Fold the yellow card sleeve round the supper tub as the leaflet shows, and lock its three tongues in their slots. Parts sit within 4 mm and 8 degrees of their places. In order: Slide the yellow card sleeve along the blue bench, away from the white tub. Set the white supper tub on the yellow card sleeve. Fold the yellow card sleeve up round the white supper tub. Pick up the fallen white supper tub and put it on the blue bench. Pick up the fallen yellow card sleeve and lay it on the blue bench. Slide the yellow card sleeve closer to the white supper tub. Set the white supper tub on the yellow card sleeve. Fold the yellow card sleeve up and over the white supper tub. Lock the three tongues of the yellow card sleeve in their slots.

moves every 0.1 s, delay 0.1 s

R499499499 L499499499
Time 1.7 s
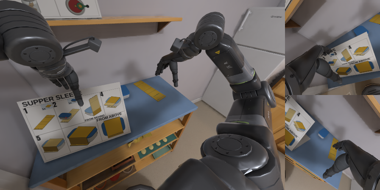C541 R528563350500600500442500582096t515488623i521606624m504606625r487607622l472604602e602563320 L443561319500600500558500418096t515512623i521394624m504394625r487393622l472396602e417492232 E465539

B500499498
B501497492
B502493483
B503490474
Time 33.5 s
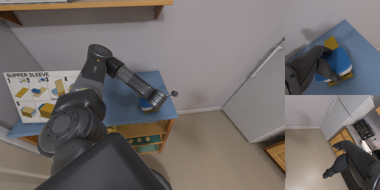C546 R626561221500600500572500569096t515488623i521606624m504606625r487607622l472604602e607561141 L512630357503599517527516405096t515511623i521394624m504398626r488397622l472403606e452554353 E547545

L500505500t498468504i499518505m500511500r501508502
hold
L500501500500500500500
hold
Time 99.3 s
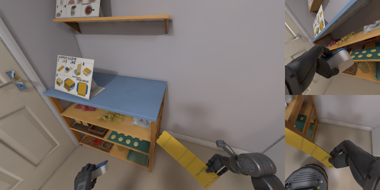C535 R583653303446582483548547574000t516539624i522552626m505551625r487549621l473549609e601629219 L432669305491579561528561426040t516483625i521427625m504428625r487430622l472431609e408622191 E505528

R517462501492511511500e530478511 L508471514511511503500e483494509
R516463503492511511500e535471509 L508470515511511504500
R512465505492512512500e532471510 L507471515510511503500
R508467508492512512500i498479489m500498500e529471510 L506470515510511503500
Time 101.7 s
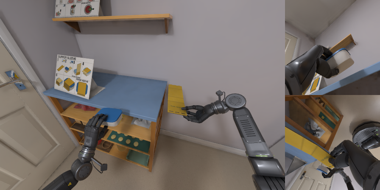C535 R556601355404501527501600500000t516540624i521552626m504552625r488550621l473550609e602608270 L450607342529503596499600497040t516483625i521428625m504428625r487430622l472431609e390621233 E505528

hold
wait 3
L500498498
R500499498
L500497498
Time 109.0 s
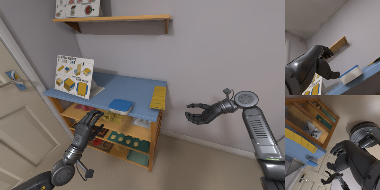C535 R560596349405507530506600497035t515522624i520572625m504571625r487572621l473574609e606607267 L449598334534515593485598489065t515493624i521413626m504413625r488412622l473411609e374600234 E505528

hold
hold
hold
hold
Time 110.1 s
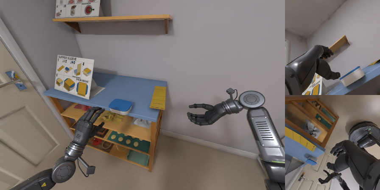C535 R561594346405506529506600497035t515522624i520572625m504571625r487572621l473574609e607607266 L450593337532517593486598487075t515498624i521408626m503408625r488408622l473406608e375603235 E505528

L516451523493494498500t500517494i500483494m500482495r500484495l500486491e505495546
L517449525492493498500t498515493i500484492m500485493r500484493l499484489e505485558
R500499500 L515453524492493499500t497510494m500490494e509485556
L513462519493494499500t499505497e511487547
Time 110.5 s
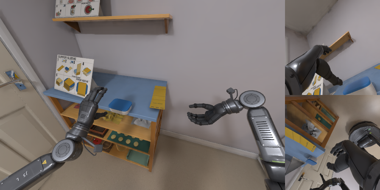C535 R561594346405506529506600497035t515522624i520572625m504571625r487572621l473574609e607606266 L455575346525525594491597477096t515519619i521387620m504386621r488387618l473392599e378603250 E505528

L509476511t501502499
L504487504498498500500
hold
L500498499500500500500
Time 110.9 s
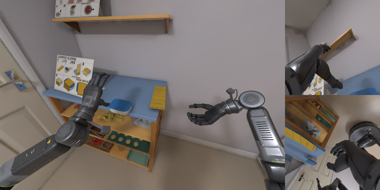C535 R561594346405506529506600497035t515522624i520572625m504571625r487572621l473574609e607607266 L458566352520531593493595470096t514524617i521382617m504382618r488382615l472385594e381600263 E505528

L500499499
hold
hold
L501499500
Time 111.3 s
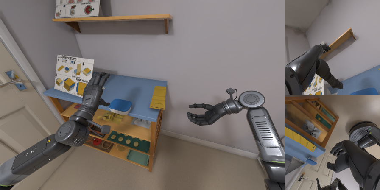C535 R561594346405506529506600497035t515522624i520572625m504571625r487572621l473574609e607607266 L459566352520531593493595470096t515524617i521382617m504382618r488382615l472385594e382600263 E505528

L502500502498501499500
L504502505496501497500
L507504508493501495500e504497511
L510506511491502494500e506495515
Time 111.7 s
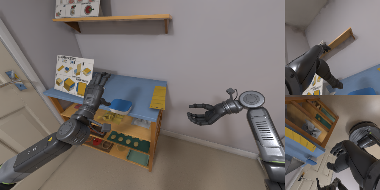C535 R561594346405506529506600497035t515522624i520572625m504571625r487572621l473574609e607607266 L460566354521534592495594466096t515524617i521382617m504382618r488382615l472385594e382600264 E505528

L513507513489502494500e507492519
L516509514487503494500e509492522
L519509515486503493500e510489524
L523510515484503493500e512486527
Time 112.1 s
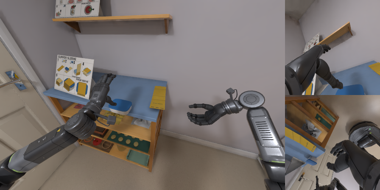C535 R561594346405506529506600497035t515522624i520572625m504571625r487572621l473574609e607606266 L465570359527545585502588452096t515524617i521382617m504382618r488382615l472385594e385597271 E505528

L526510514482503494500e514482529
L528511512481503496500e515478530
L529510510480503497500e516474530
L529509508479503498500e516469530
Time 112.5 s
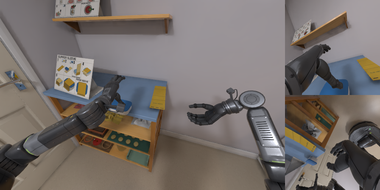C535 R561594346405506529506600497035t515522624i520572625m504571625r487572621l473574609e607607266 L476576364535562571506574433096t515524617i521382617m504382618r488382615l472385594e390591282 E505528

L528508505478502500500e517465529
L526507502479501502500e518460527
L522505499479500504500e518457524
L517503497479499506500e519454521
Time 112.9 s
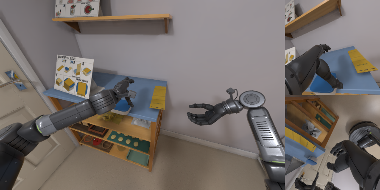C535 R561594346405506529506600497035t515522624i520572625m504571625r487572621l473574609e607606266 L485580366536577552504555416096t515524617i521382617m504382618r488382615l472385594e397578293 E505528

L512500495480497508500e520451518
L507497494482495509500e518449513
L500495493483493509500e516450508
L495492492484492509500e516451504
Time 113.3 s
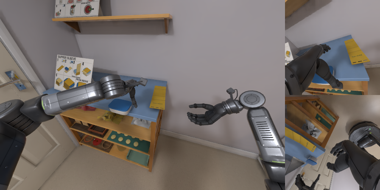C535 R561594346405506529505600497035t515522624i520572625m504571625r487572621l473574609e607607266 L490581364527591531504531405096t515524617i521382617m504382618r488382615l472385594e404560300 E505528

L491489491485491510500e517451501
L489486491488491509500e515455498
L487485491489490508500e513460495
L486483491491490508500e512462493
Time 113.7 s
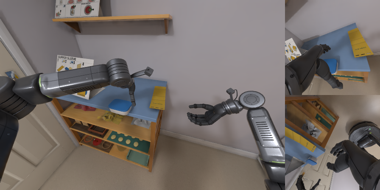C535 R561594346405506529505600497035t515522624i520572625m504571625r487572621l473574609e606607266 L487578360512599513514511402096t515524617i521382617m504382618r488382615l472385594e409542301 E505528

L487483491492491507500e511466492
L488483492494492505500e510471492
L489485493495492504500e509477493
L491488494496494503500e507482494
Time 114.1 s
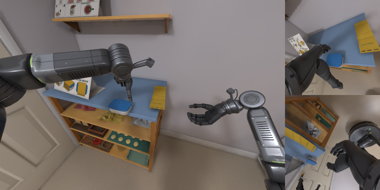C535 R561594346405506529505600497035t515522624i520572625m504571625r487572621l473574609e606607266 L482572356503600503525502403096t515524617i521382617m504382618r488382615l472385594e413528298 E505528

L493491495497496502500e505488496
L496493497499498501500e503492497
Le502497499
hold
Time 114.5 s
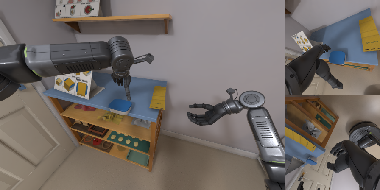C535 R561594346405506529506600497035t515522624i520572625m504571625r487572621l473574609e606607266 L479569355500600500530500405096t515524617i521382617m504382618r488382615l472385594e415522296 E505528

hold
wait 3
L498499498
hold
hold
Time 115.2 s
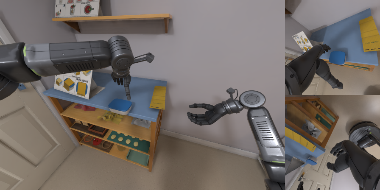C535 R561594346405506529505600497035t515522624i520572625m504571625r487572621l473574609e606606266 L479568355500600500531500405096t515524617i521382617m504382618r488382615l472385594e415522295 E505528

L499499499
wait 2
R499498499
R496496499501499500500e503497499
R491492498503497501500e504495500
R485486497505495502500e504493502
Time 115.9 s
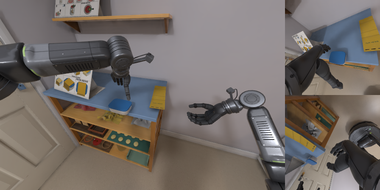C535 R560593346404506528505600497035t515522624i520572625m504571625r487572621l473574609e607606266 L479568355500600500531500405096t515524617i521382617m504382618r488382615l472385594e415522295 E505528

R480481497507493503500e504491504
R476479499508492503500e505488505
R474480503510494503500e506486506
R475483511513498501500e505487506
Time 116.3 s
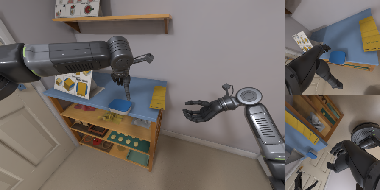C535 R554588345402501521502600505035t515522624i520572625m504571625r487572621l473574609e609603267 L479569355500600500531500405096t515524617i521382617m504382618r488382615l472385594e415522295 E505528

R479489520515503499500e504489505
R485494529517508497500e503491504
R492497536520512496500e502493503
R496497539522514495500e502494502
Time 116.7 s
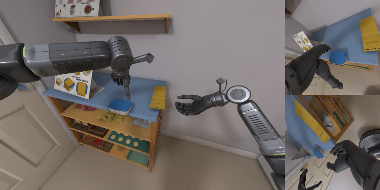C535 R545583354403497524504596527035t515522624i520572625m504571625r487572621l473574609e610598269 L479569355500600500531500405096t515524617i521382617m504382618r488382615l472385594e415522295 E505528

R499495539525514493500e501495503
R499492537528513492500e501495503
R498488534531512490500e501495503
R496483528533510490500e501494502
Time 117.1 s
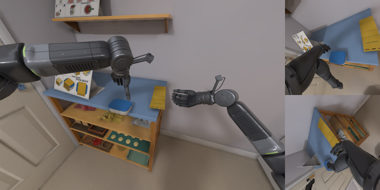C535 R545581370408494539519581556035t515522624i520572625m504571625r487572621l473574609e611596270 L479569355500600500531500405096t515524617i521382617m504382618r488382615l472385594e415522295 E505528

R492479520535507489500e501495502
R488476512537504489500e501495502
R484475504539501488500e501495502
R482475496541498485500e501495502
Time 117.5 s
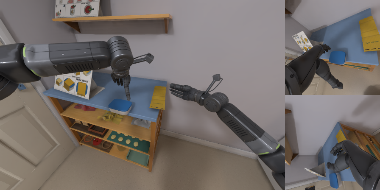C535 R541573378410488542533543584035t515522624i520572625m504571625r487572621l473574609e611594271 L479569355500600500531500405096t515524617i521382617m504382618r488382615l472385594e415522295 E505528

R481475488542496482500e501495502
R481478482544495479500
R481482477546494476500
R481489473546494474500e501496502
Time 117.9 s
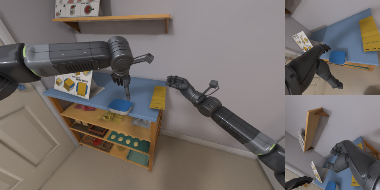C535 R534565373405490529531481593035t515522624i520572625m504571625r487572621l473574609e612592272 L479569355500600500531500405096t515524617i521382617m504382618r488382615l472385594e415522295 E505528

R480497470544493473500e500498501
R479507467542491472500e500498502
R481514467538490473500e501495502
R484521468534488475500e501495502
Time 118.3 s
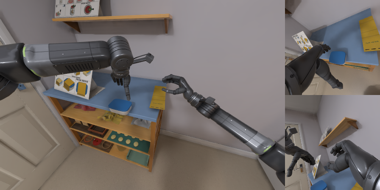C535 R527565362403508521509430571035t515522624i520572625m504571625r487572621l473574609e613590272 L479569355500600500531500405096t515524617i521382617m504382618r488382615l472385594e415522295 E505528

R487525470530488476500e500495502
R490528472526488478500e500496502
R493527475523488481500e500497502
R496526479519489483500e500497502
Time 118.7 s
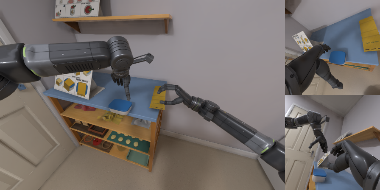C535 R522577349407535514471410531035t515522624i520572625m504571625r487572621l473574609e613588272 L479569355500600500531500405096t515524617i521382617m504382618r488382615l472385594e415522295 E505528

R498522483514491486500
R499518486511492489500
R500513490507494493500
R500507494504496496500
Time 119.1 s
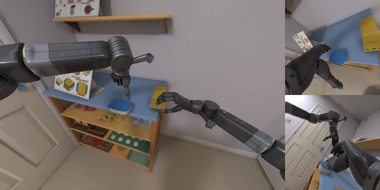C535 R521586343413548511453412509035t515522624i520572625m504571625r487572621l473574609e614587272 L479569355500600500531500405096t515524617i521382617m504382618r488382615l472385594e415522295 E505528

R500502497
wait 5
R499498499
hold
hold
hold
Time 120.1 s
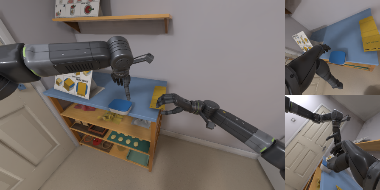C535 R522587342414550510451413507035t515522624i520572625m504571625r487572621l473574609e614587273 L479569355500600500531500405096t515524617i521382617m504382618r488382615l472385594e415522295 E505528

B500502497
B500509488
B500520474
B501531460
B502539448
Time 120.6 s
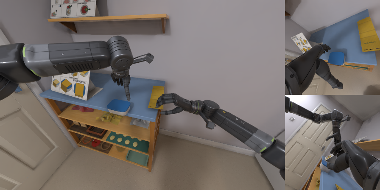C535 R521587342414549510451413507035t515522624i520572625m504571625r487572621l473574609e612587273 L479568355500600500531500405096t515524617i521382617m504382618r488382615l472385594e413522295 E505528

R496499499 B503547438
B503552431
B503556426
B504557424
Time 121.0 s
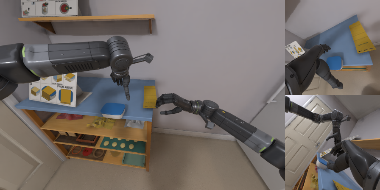C535 R521587342414550510451413506035t515522624i520572625m504571625r487572621l473574609e613587273 L479569355500600500531500405096t515524617i521382617m504382618r488382615l472385594e414522296 E505528

R500499499 B504557424
B503555427
B503550434
B503543443
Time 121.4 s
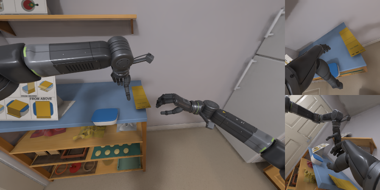C535 R522587342414550510451413507035t515522624i520572625m504571625r487572621l473574609e614587273 L479569355500600500531500405096t515524617i521382617m504382618r488382615l472385594e415522296 E505528

B502535453
B500525466
B500516479
R502498498501500500500
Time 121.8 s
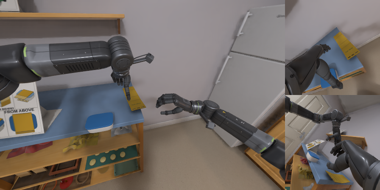C535 R522587342414550510451413507035t515522624i520572625m504571625r487572621l473574609e614587271 L479569355501600500531500405096t515524617i521382617m504382618r488382615l472385594e416522296 E505528

hold
hold
hold
hold
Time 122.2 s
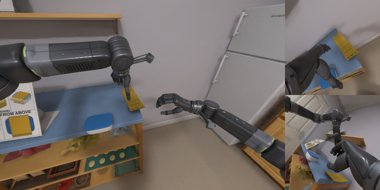C535 R522587342414550510451413506035t515522624i520572625m504571625r487572621l473574609e614587273 L479569355500600500531500405096t515524617i521382617m504382618r488382615l472385594e415522295 E505528

R510499499 L499508509
R523499499 L501518520500499500500
R533499500 L503528532500498500500
R534499499 L504532537500498500500
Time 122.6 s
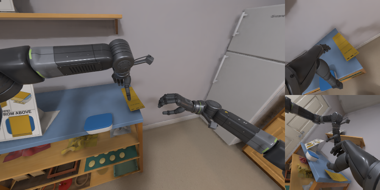C535 R526587342414550510451413506035t515522624i520572625m504571625r487572621l473574609e615586271 L480572358500600500531500405096t515524617i521382617m504382618r488382615l472385594e417524297 E505528

R532499499 L503535540500498500500
R527499498 L502535540501497500500e522522515
R516499498 L502535539e525521515
R506498498 L502535539501498500500
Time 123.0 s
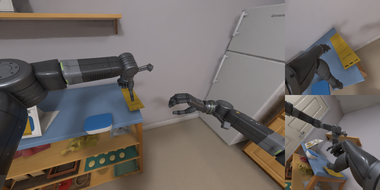C535 R537587342414550511451413506035t515522624i520572625m504571625r487572621l473574609e619585267 L480583371500600499533499406096t515524617i521382617m504382618r488382615l472385594e424533303 E505528

L502536538501498500500
L501539534501498500500
L501542523501498499500
R499499499 L500543512
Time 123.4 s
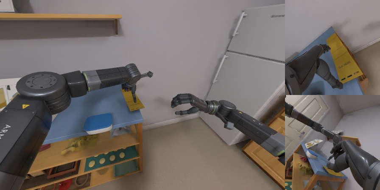C535 R540587342414550510451413506035t515522624i520572625m504571625r487572621l473574609e619585267 L482600388500600499536499407096t515524617i521382617m504382618r488382615l472385594e434543309 E505528

L500535503e506518503
L499525500501500500500
L499517499
L498515498
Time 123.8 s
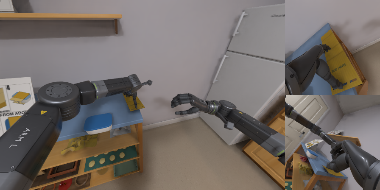C535 R540587342414550510451413506035t515522624i520572625m504571625r487572621l473574609e619585267 L482614391500600500537500407096t515524617i521382617m504382618r488382615l472385594e437551310 E505528

L488509496500501500500
L478504494500502500500
L468503493500502500500
L466503493499502500500m498502501
